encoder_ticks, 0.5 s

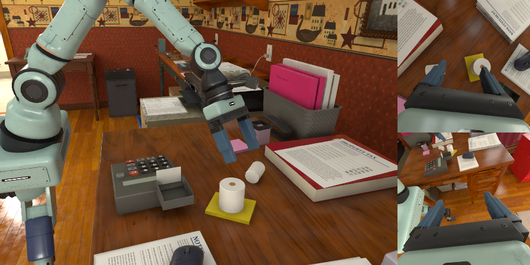R joints 7 13 4 101 38 67 67, 361 -89 245, 1 82 -57, 100 -2 -1, 94. L joints 86 11 27 103 28 22 121, 228 630 119, 45 27 -85, 51 -86 0, 80. Torso joints 288. Camera 760 379 411, -89 25 -39, 27 96 0
2133,2198,2097,3202,2481,2811,2811,94,3031,2177,2352,3215,2365,2293,3430,80,288

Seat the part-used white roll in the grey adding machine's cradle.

2133,2198,2097,3202,2481,2810,2811,94,3098,2274,2358,3171,2389,2203,3459,80,288
